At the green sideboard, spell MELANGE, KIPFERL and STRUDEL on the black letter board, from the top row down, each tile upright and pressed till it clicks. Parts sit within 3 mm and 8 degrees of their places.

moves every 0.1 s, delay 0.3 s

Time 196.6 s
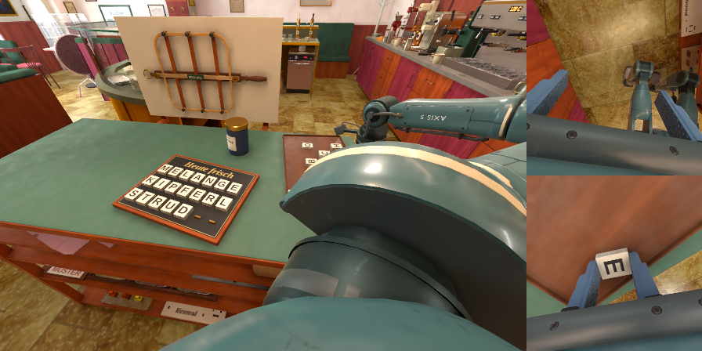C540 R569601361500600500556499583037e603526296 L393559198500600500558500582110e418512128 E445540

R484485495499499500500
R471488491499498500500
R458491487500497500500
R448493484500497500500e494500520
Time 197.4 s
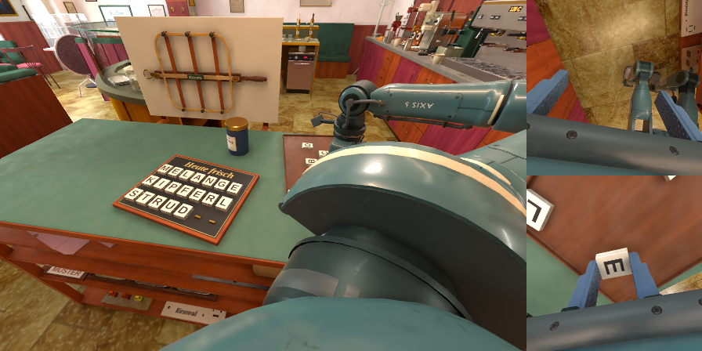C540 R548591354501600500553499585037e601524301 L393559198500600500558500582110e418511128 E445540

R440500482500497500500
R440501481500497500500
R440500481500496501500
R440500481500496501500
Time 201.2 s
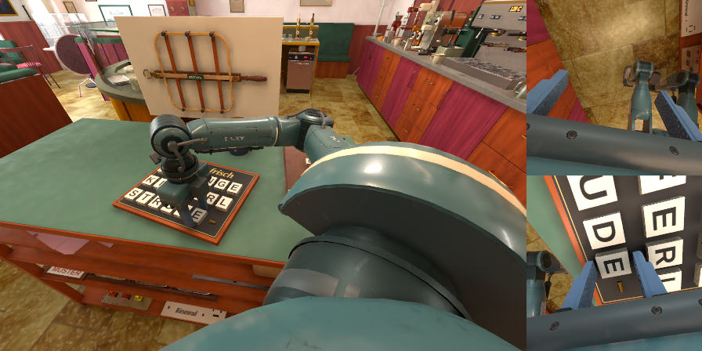C540 R460598328500600500537500593047e529555354 L393559198500600500558500582110e418511128 E445540

R538495512500492500500
R547496515500489500500
R552498516499487500500
R555499517500487500500
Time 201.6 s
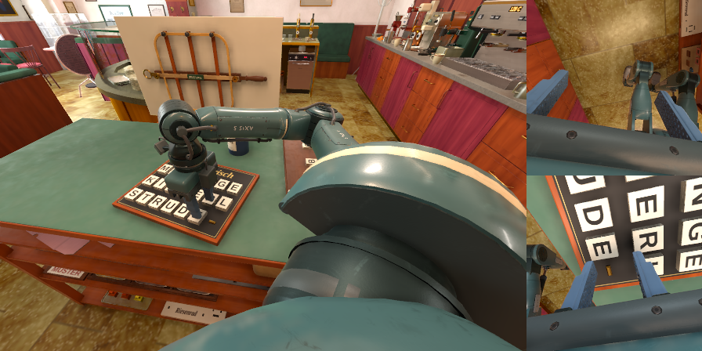C540 R467592330500600500532500595047e536552355 L393559198500600500558500582110e418511128 E445540

R556500518500488500500
R555500518500488500500
R554500517500487500500
R551502516500488499500e544477457
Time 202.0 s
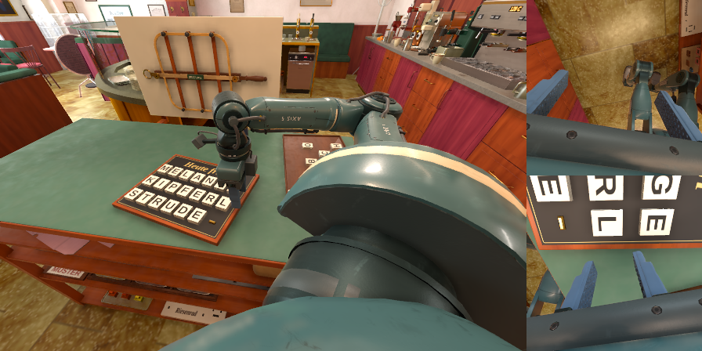C540 R486591336500600500516500599047e563544348 L393559198500600500558500582110e418512128 E445540

R546505515500489499500
R534508512500492500500
R522508507500495500500
R511505504
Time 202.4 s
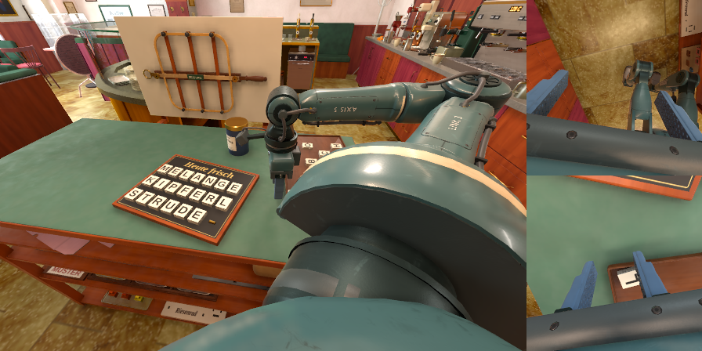C539 R512591344500600500496500600047e586531329 L393559198500600500558500582110e418512128 E445540

hold
hold
hold
hold
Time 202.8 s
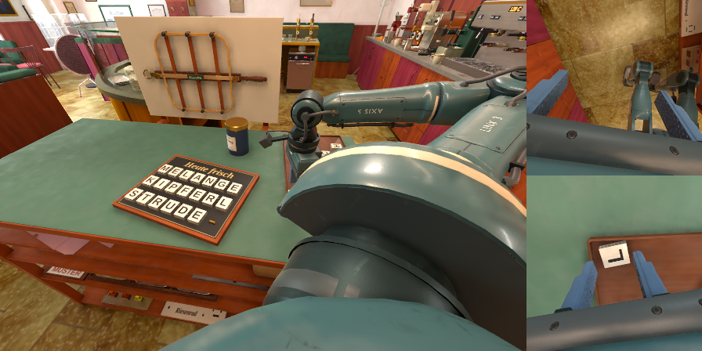C540 R523594348500600500487500599047e593527320 L393559198500600500558500582110e418512128 E445540

R500508500
R500514500
R499513500
R500509500
R500505500
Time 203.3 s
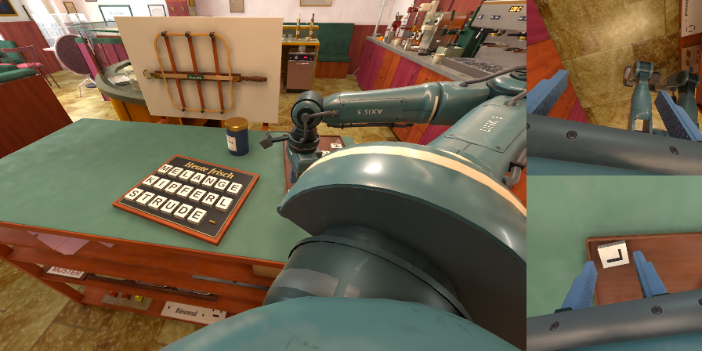C540 R523595348500600500487500599047e592527320 L393559198500600500558500582110e418512128 E445540

R500502500500500500480
R500501500
hold
hold
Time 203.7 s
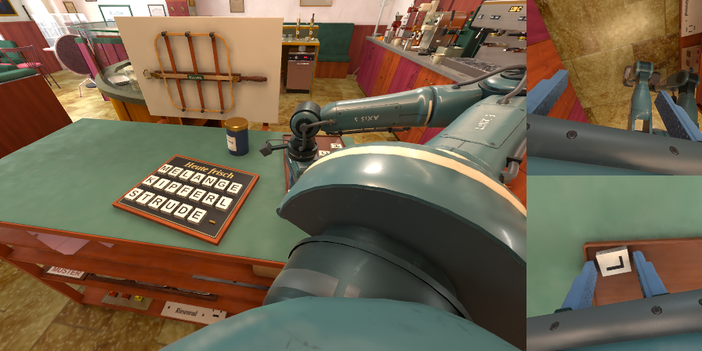C540 R523600348500600500487500599047e592527321 L393559198500600500558500582110e418512128 E445540

R500499500
R500492500
R499485500500499500500
R497484499500496500500
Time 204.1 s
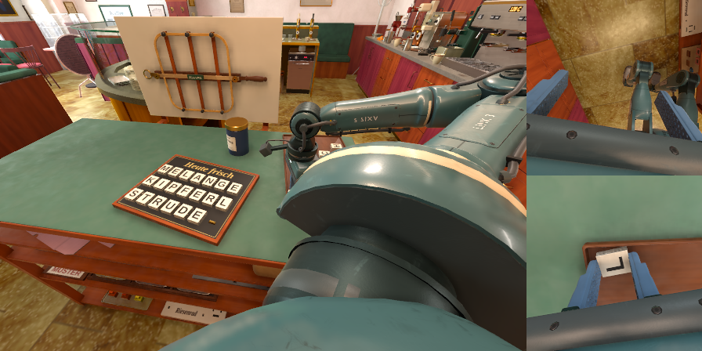C540 R523600348500600500487500599036e592527322 L393559198500600500558500582110e418512128 E445540

R494487497500491500500
R489490495500483500500
R484492493500477500500
R479494491500471500500
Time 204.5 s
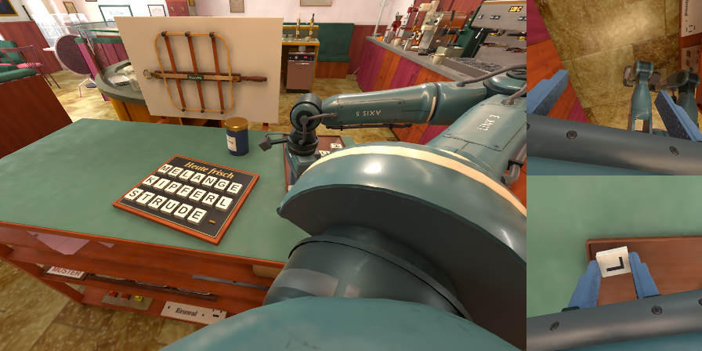C540 R523595347500600500485500599036e592527321 L393559198500600500558500582110e418512128 E445540

R477497490500468500500e485514521
R476499489500467500500
R476499490500466500500
R477500490500466500500
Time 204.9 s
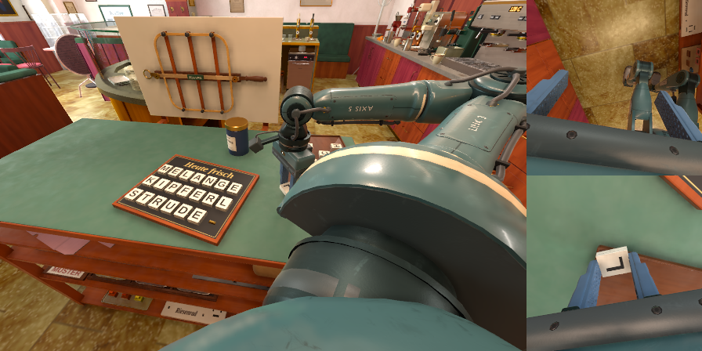C540 R516591345500600500453500588036e589529326 L393559198500600500558500582110e418512128 E445540

R477500489500467500500
R476500489499466500500
R476500489499466501500
R477501490500467501500
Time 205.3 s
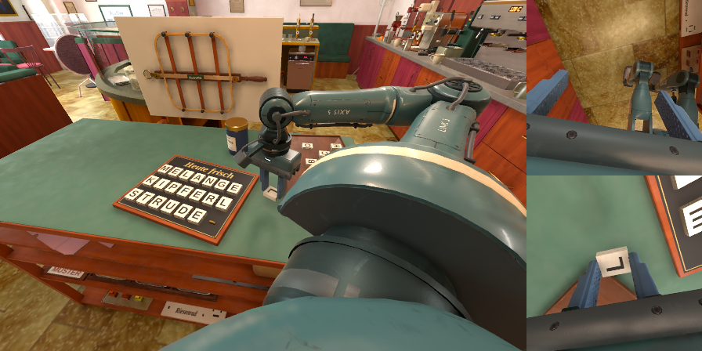C540 R507591341500600500419500559036e580535336 L393559198500600500558500582110e418512128 E445540

R477500490500467500500
R476500490500466500500
R476500489500466500500
R476500489500466500500
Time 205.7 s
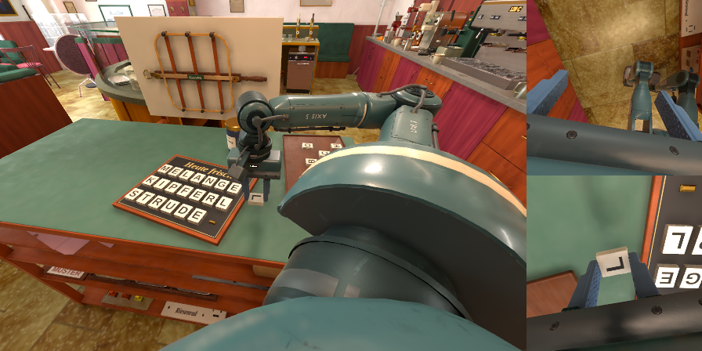C540 R495591335500600500400500506036e570541344 L393559198500600500558500582110e418512128 E445540

R476500490500466501500
R476500490500467501500e469507508
R477500489500467500500e470506508
R478502490500468500500
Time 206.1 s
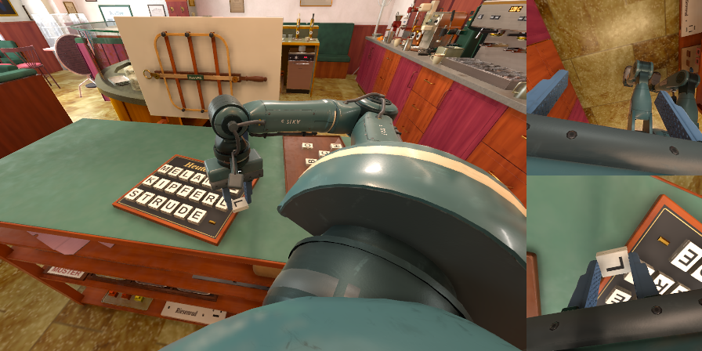C540 R484591331500600500411500455036e556547351 L393559198500600500558500582110e418512128 E445540

R480503491500472500500
R486503494500479501500
R491504496500487501500
R496503498500494500500
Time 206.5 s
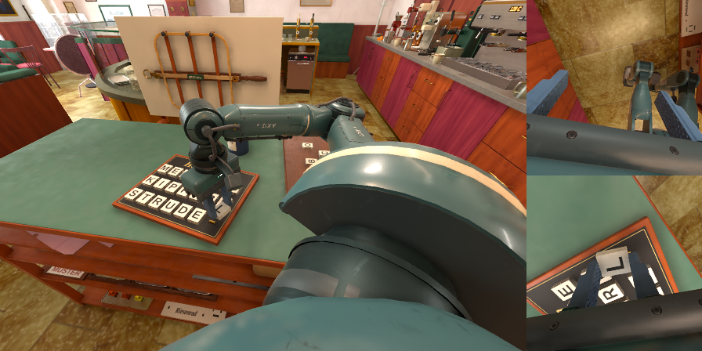C540 R474591326500600500443500418036e543550354 L393559198500600500558500582110e418511128 E445540

hold
R500500500
R500500500500500500500
R500501500
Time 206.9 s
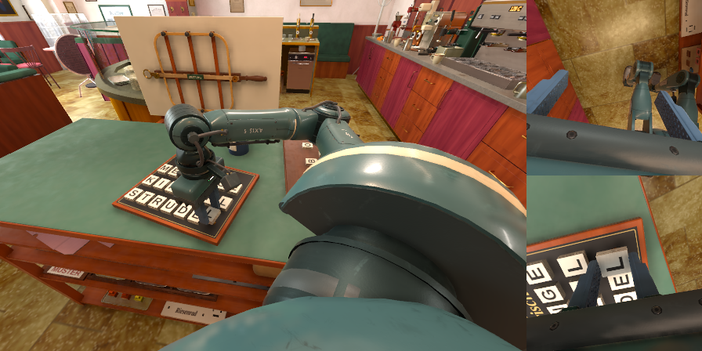C540 R470592324500600500463500407036e537552355 L393559198500600500558500582110e418511128 E445540

R499505499
R499510499
R500510500
R500509500
R500510500
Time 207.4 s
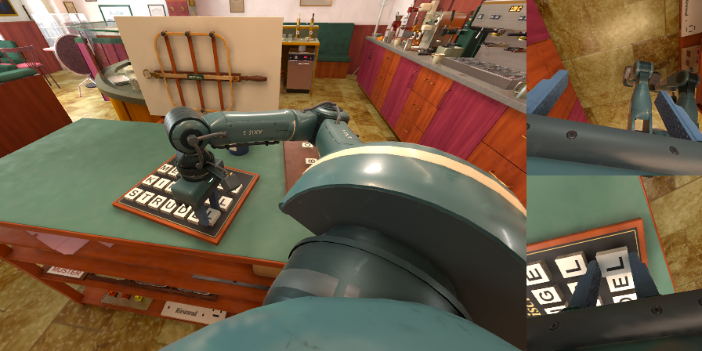C540 R469594324500600500463500407036e537552355 L393559198500600500558500582110e418511128 E445540

R500513500
R500516500
R500521500
R500521500
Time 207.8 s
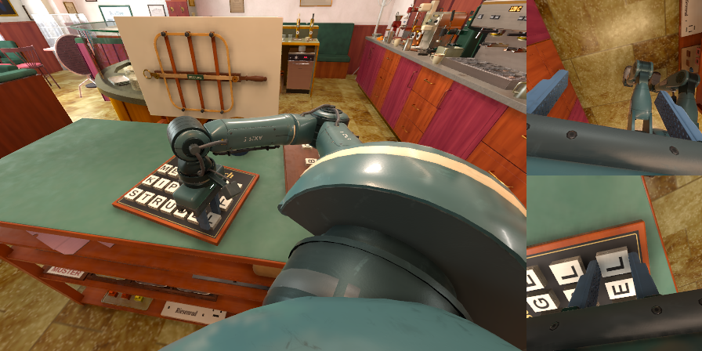C539 R469597324500600500463500407036e537554355 L393559198500600500558500582110e418511128 E445540

R500521500
hold
hold
R500511500
R500503500499500500510
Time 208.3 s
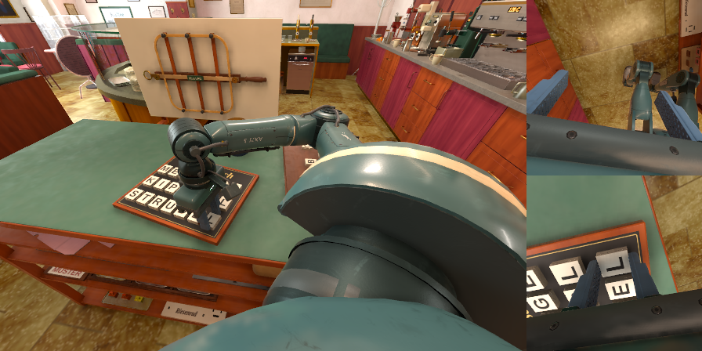C539 R469598325500600501463501407036e537554355 L393559198500600500558500582110e418512129 E445540

R500501500499500500500
hold
hold
R500498500
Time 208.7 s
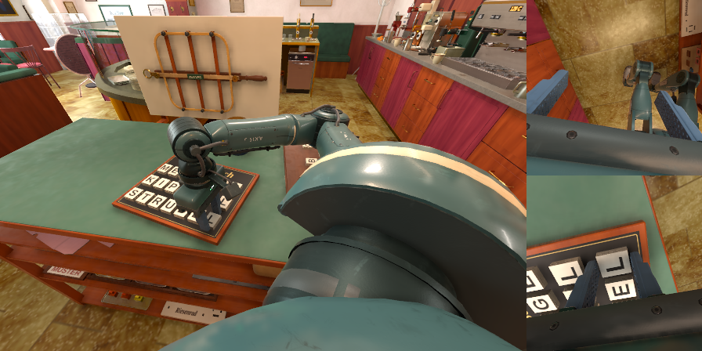C540 R469598324500600501463500407045e537554354 L393559198500600500558500582110e419511128 E445540

R500491500
R499482500
R494471497
R489463494500500500529e479487503
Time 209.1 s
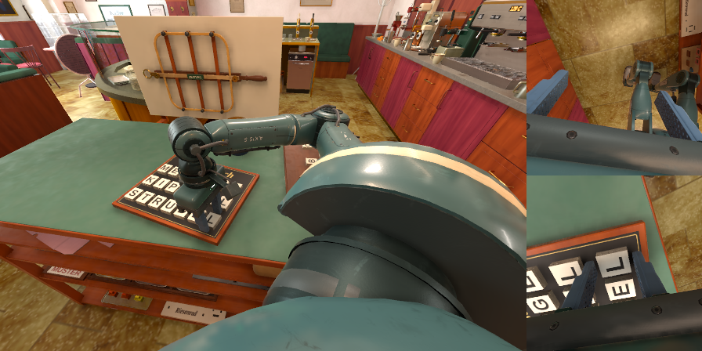C540 R469597324500600500463500407046e537554354 L393559198500600500558500582110e418511128 E445540

R481464488e470478503
R474471483e462473501
R469479480e459473499
R469486480e462478495 Le500499501
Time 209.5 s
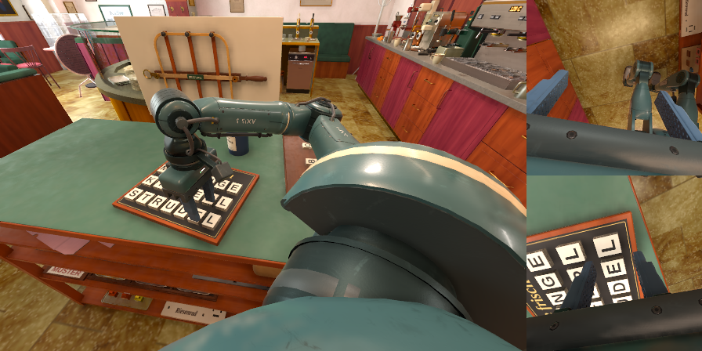C540 R466584322499600500463500407052e532550355 L393559198500600500558500582110e418512128 E445540

R476492484500500500500e472483495
R485498490e484487496
R493500496e494492498
R498500499
